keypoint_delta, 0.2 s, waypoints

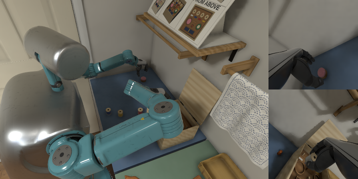R 154 634 604, 33 94 5, 90 -33 27, 24, tips 15 28 124, 21 66 125, 4 69 125. L 72 698 975, 10 99 10, -71 14 -69, 61, tips 15 -9 124, 21 -85 125, 4 -85 125. Base. Camera 807, 1 67 75, 100 -2 0

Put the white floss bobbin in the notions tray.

R526508510511495507484506499t501512496i499493498m500496499 L499499500504500504498500496t500500500i500500500m500500500 B500500500
